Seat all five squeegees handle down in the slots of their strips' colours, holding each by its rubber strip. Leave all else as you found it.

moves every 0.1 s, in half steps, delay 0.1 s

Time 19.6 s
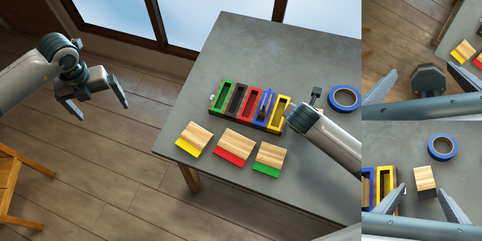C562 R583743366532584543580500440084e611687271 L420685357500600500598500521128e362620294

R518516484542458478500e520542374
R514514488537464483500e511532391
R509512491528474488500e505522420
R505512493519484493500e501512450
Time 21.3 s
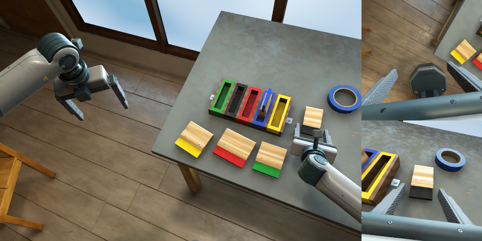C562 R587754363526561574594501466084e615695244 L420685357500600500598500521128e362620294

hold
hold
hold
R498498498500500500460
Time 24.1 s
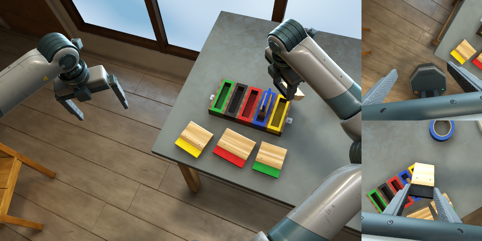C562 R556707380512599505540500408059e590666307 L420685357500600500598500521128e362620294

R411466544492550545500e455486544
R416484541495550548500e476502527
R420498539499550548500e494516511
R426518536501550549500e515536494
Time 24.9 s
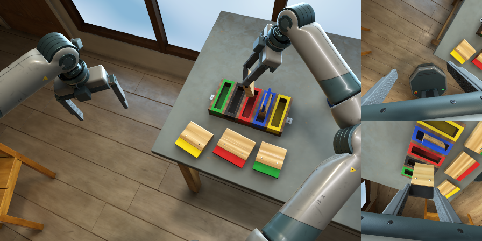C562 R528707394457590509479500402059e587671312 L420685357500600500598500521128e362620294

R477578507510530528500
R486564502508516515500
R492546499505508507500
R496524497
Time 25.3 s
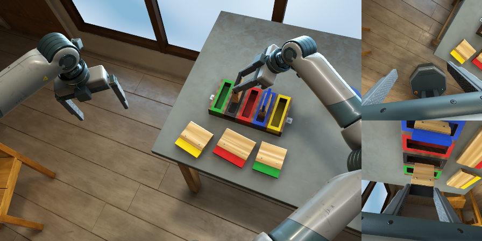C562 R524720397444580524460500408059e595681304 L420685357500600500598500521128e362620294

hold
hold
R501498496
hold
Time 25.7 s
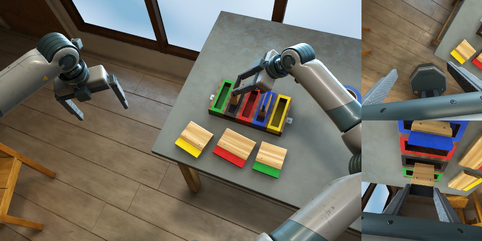C562 R523723397444579525459500409059e596682303 L420685357500600500598500521128e362620294

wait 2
R498500498
R498504498
R498508500
R498510500500500502500
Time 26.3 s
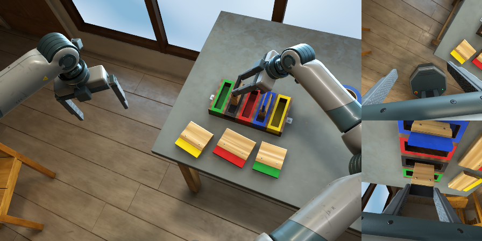C562 R524724397444579525459500409059e596682302 L420685357500600500598500521128e362620294

R498510500
R498510498
R499510496
R499510496e497498504
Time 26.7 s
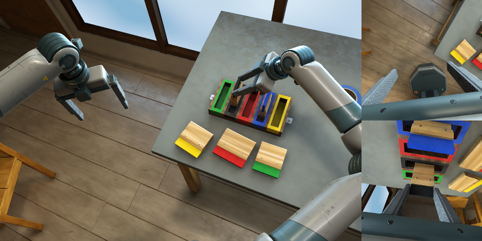C562 R523726397443578525459499409059e596683302 L420685357500600500598500521128e362620294

R499510496
R498510498
R498510498
R498510498
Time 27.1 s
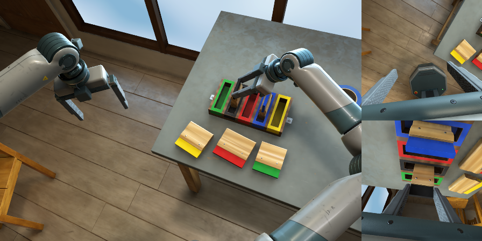C562 R523729397443579525459500409059e596683302 L420685357500600500598500521128e362620294

R498510498
R498512498
R498512498
R498510498
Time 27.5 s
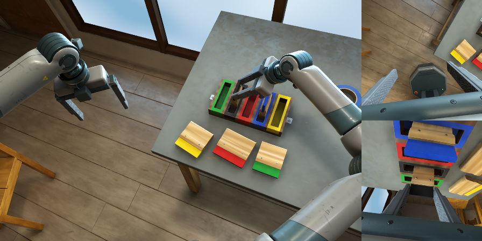C562 R523731397443579525459499409059e596684302 L420685357500600500598500521128e362620294

R498510498
hold
R499502496
hold
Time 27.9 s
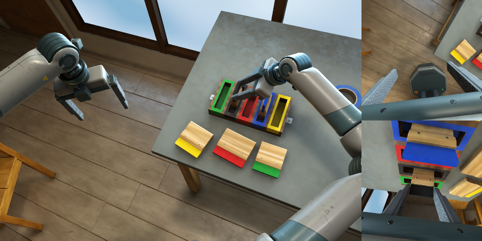C562 R523733397443578525459500409059e597685302 L420685357500600500598500521128e362620294

hold
R500502498500500498521
hold
hold
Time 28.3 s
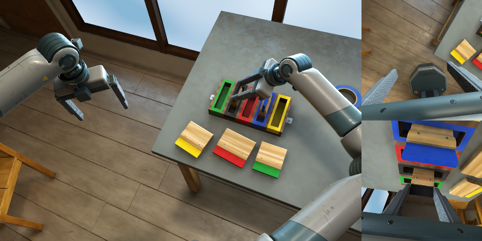C562 R523733397443578526459500409061e597685302 L420685357500600500598500521128e362620294

hold
hold
R499492496
R503486494
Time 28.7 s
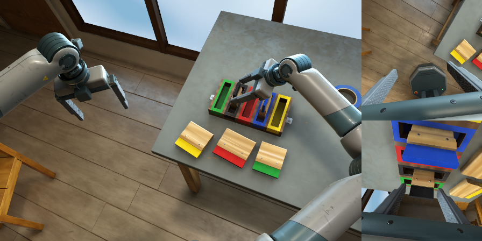C562 R524734397444579526459500409080e597685302 L420685357500600500598500521128e362620294

R507476493
R513468492
R508464489
R500464488
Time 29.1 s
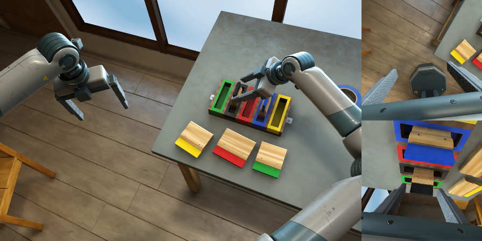C562 R525730396444579526459500409080e597684301 L420685357500600500598500521128e362620294

R481466479497494495500
R464468469494486487540
R451474459490474472540e461466551
R444482456487464462527e444456567
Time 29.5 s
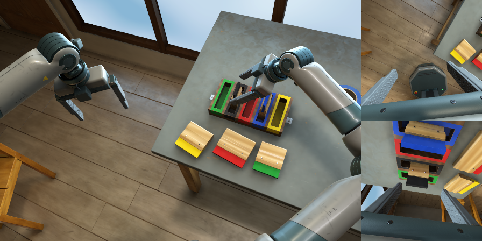C562 R522725392446582521463500407116e597682302 L420685357500600500598500521128e362620294

R440490451488456454500
R439498447491454450500
R435504442493452449500
R433508442497454447500
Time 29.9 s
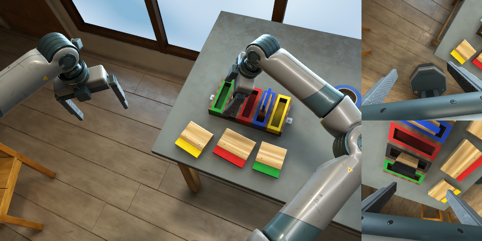C562 R511724384467594504489501401128e587675313 L420685357500600500598500521128e362620294

R432514440501454448500
R430520440505456450500e410460562
R430526440507456450500
R430530440511456453500
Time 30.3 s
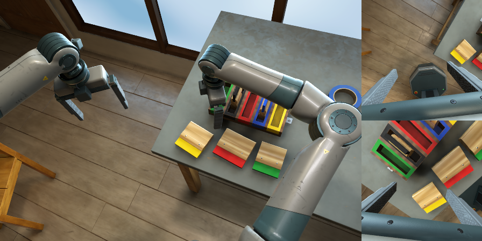C562 R499727374498600500517501401128e573668324 L420685357500600500598500521128e362620294

R433534442515454454500
R435538444517454454500
R439542447521454454500
R440544451524456457500e378480546
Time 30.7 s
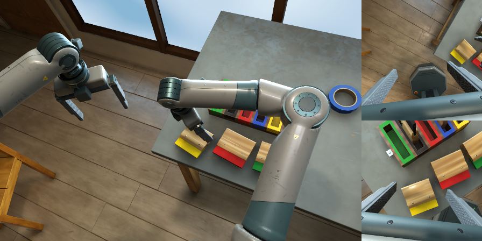C562 R488734364525596513544501410128e556663334 L420685357500600500598500521128e362620294

R448544456528454459500e368468536
R453542461530454460500e363462529
R462538466529456466500e362460517
R471534474528462472500e379478513
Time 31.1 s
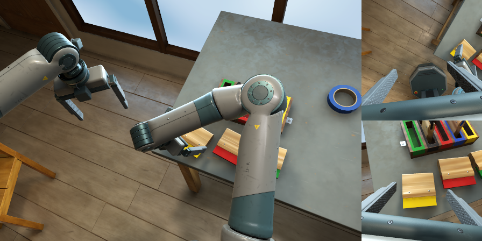C562 R479742357542583538567500426128e533658341 L420685357500600500598500521128e362620294

R482526481523472479500e408496509
R488522486516482486500e438512509
R493514493507490493500
R497508495
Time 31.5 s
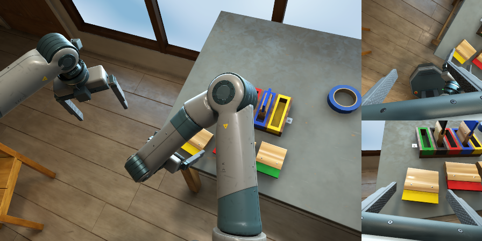C562 R475747354543571556579500438128e514655343 L419685357500600500598500521128e362620294

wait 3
R500498498
hold
R502500498
hold
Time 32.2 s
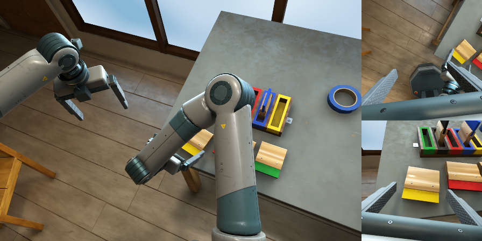C562 R475748354543571556579500439128e513656343 L419685357500600500598500521128e362620294

R502500498
hold
hold
R500506498
R501514496
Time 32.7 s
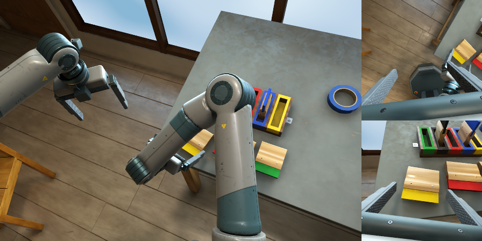C562 R476748354543571556579500439128e513656343 L420685357500600500598500521128e362620294

R501526496
R500532498
R500532498
R500528498
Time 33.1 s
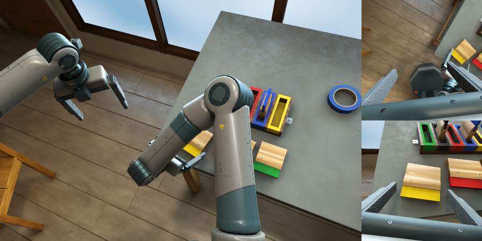C562 R476753354543570556579500439128e512660344 L419685357500600500598500521128e362620294

R500518498
R498510498
hold
hold
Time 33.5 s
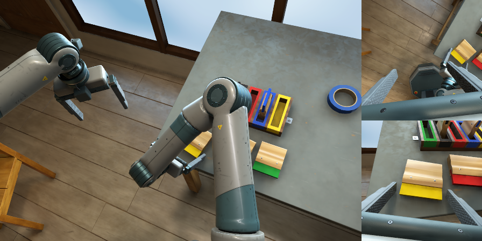C562 R476756354543570556579500439128e511663345 L420685357500600500598500521128e362620294

hold
R500500498500500500460
R500498498500500500460
R500498498500500500462
R500498498
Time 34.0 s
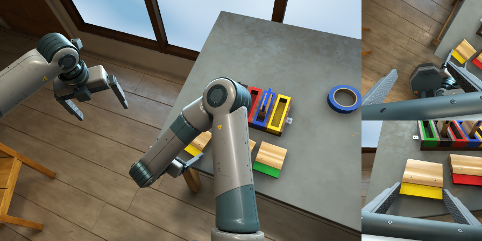C562 R476757354543571556579500439104e511663345 L420685357500600500598500521128e362620294

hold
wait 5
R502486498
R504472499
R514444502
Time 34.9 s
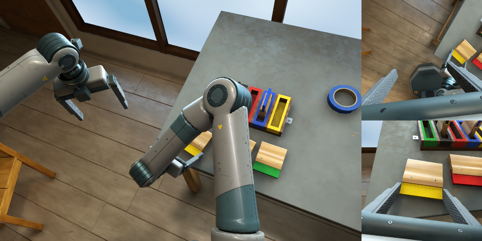C562 R476756354543571556579500439104e511663345 L419685357500600500598500521128e362620294

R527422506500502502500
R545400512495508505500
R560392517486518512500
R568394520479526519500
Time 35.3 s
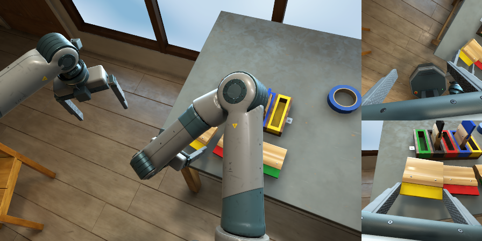C562 R481742355543573553578500437104e520654342 L419685357500600500598500521128e362620294

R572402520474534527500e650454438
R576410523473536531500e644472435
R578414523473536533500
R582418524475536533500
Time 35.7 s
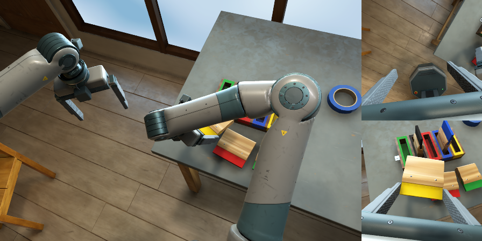C562 R494725359538587532564500423104e547645331 L420685357500600500598500521128e362620294

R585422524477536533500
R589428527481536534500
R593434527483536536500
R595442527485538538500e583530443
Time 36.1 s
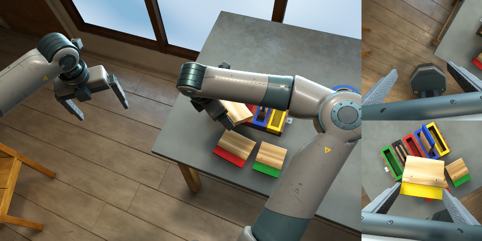C562 R509712364522597512545500411104e568647320 L420685357500600500598500521128e362620294

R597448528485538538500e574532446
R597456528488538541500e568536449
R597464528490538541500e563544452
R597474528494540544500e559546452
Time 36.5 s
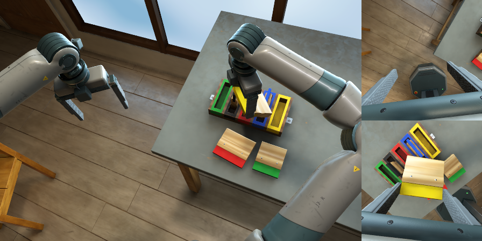C562 R527704369498600500523500403104e583653309 L420685357500600500598500521128e362620294

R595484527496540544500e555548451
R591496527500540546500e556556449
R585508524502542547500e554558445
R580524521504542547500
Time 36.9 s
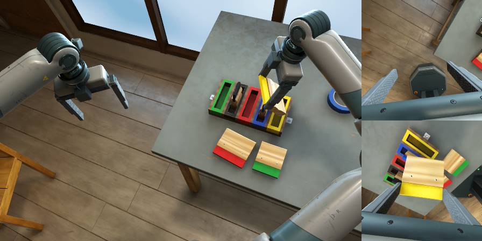C562 R544702375470595501498500400104e594661300 L420685357500600500598500521128e362620294

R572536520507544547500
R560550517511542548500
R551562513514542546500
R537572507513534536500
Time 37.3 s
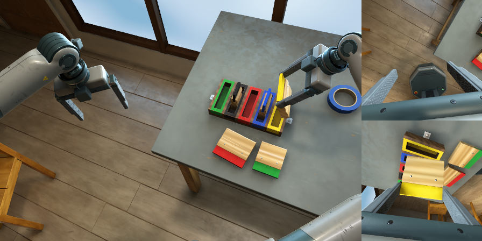C562 R556709379445582516472500404104e604674288 L420685357500600500598500521128e362620294

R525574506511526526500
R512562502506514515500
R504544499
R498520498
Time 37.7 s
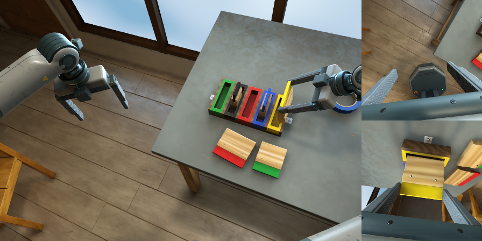C562 R561722380436571529458500409104e610684276 L420685357500600500598500521128e362620294

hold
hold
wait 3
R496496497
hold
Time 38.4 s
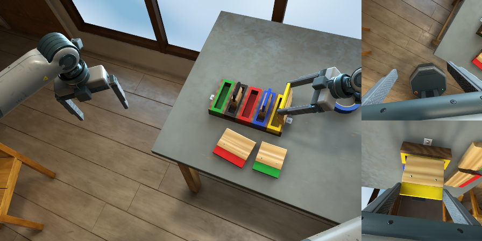C562 R561724380436571529458500409104e610685275 L420685357500600500598500521128e362620294

hold
R496494497
hold
hold
R499492496501500504500
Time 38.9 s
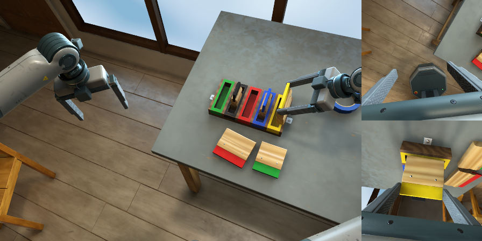C562 R561724380436571529458500409104e610685275 L420685357500600500598500521128e362620294

R498488498505500509500
R498490498508500515500
R496494497511500522500
R496500497509500519500
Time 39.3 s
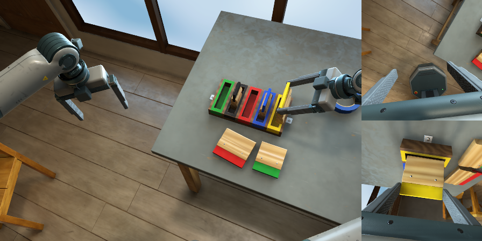C562 R561723380433567531459500409104e610685274 L420685357500600500598500521128e362620294

R496502497508500515500
hold
hold
R498496498
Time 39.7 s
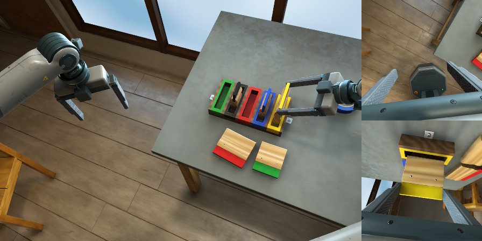C562 R560724380426559534459500409104e611687272 L420685357500600500598500521128e362620294

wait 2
R498498498
R498504498
R498508500
R498510500
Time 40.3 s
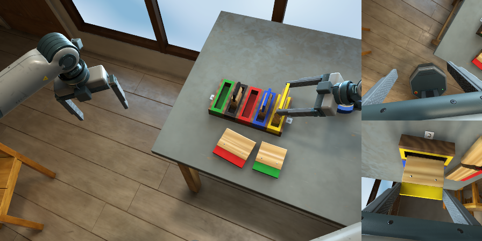C562 R560724380426559534459500409104e611687272 L420685357500600500598500521128e362620294

R498510498
R499510496
R499510496
R498510498
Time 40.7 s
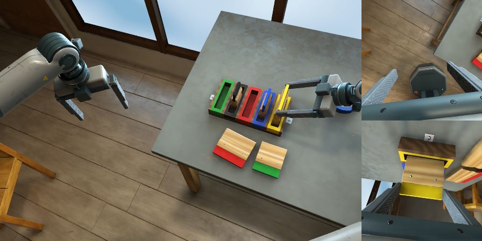C562 R560727380426559534459500409104e611687272 L420685357500600500598500521128e362620294

R498510498
R498510498
R498510498
R498510498
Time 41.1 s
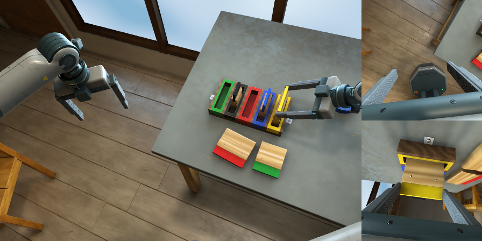C562 R560729380426559534459500409104e611687272 L420685357500600500598500521128e362620294

R498510498
R499510496
R499510496
R498510498
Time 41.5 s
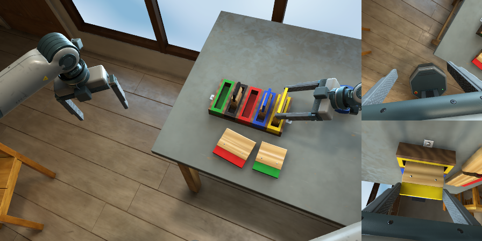C562 R560732380426559534459500409104e611688272 L420685357500600500598500521128e362620294

R498508498
R498506498
hold
hold
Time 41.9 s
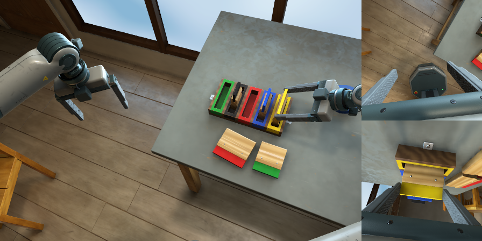C562 R560733380426559534459500409104e611688272 L420685357500600500598500521128e362620294

R498496498
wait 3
R498496498500500500521
hold
hold
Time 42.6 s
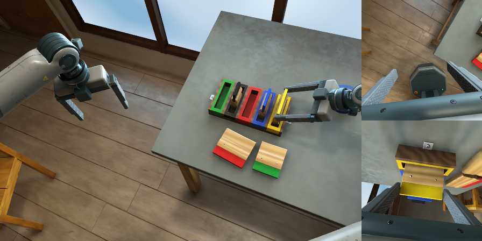C562 R560733380426559534459500409124e611688272 L420685357500600500598500521128e362620294

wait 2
R503494496
R507490493
R514480490
R518472488
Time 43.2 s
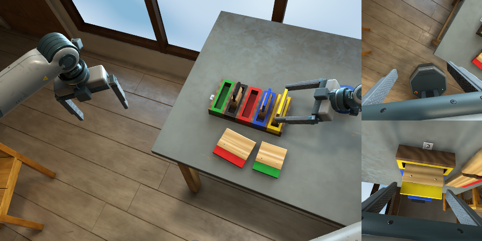C562 R561733380426559534458500409125e611688272 L420685357500600500598500521128e362620294

R516474490
hold
hold
hold
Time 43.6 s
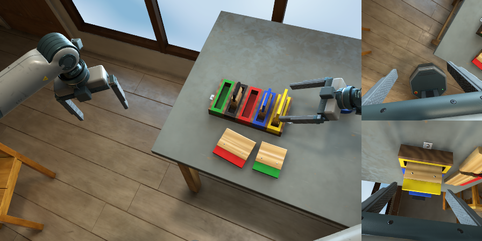C562 R564729379426559534458500409125e612688271 L420685357500600500598500521128e362620294

hold
R498494498 L498494498
R498488498e497488506 L499488496e505492505
R498478498e497478506 L499478496e505482505
R498466498e497466506 L499468496e503472505
R499458496e499458506 L498460498e503464505
